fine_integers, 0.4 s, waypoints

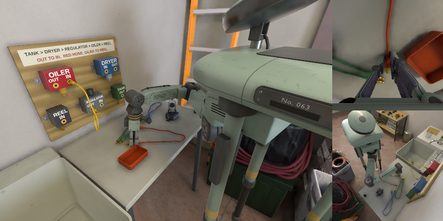R 567 216 22, 6 11 -99, -88 47 0, 14. Base. Camera -76 476 577, 70 -52 -49, -60 -80 -1
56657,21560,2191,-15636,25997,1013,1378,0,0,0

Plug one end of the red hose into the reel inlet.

55646,23663,15370,-13884,27025,87,5,15,6,-1
